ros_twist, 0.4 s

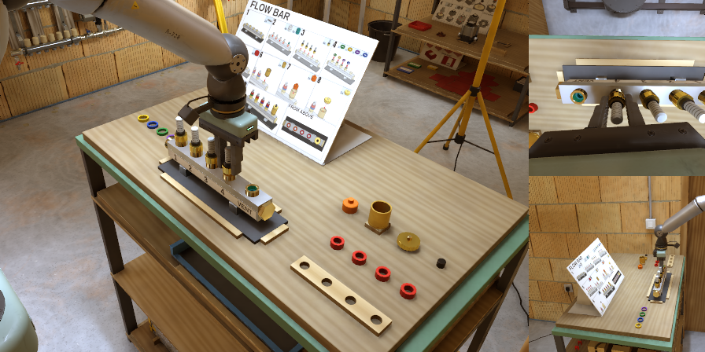R 560 -39 123, 0 0 -100, -11 99 0, 27. Base. Camera 84 -653 668, 55 59 -59, 74 -67 2

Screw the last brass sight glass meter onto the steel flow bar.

twist: {linear: {x: 0.000, y: 0.000, z: 0.000}, angular: {x: 0.00, y: 0.00, z: -2.16}}
gripper: {position: 0.000}
cmd_vel: {linear: {x: 0.000, y: 0.000}, angular: {z: 0.000}}
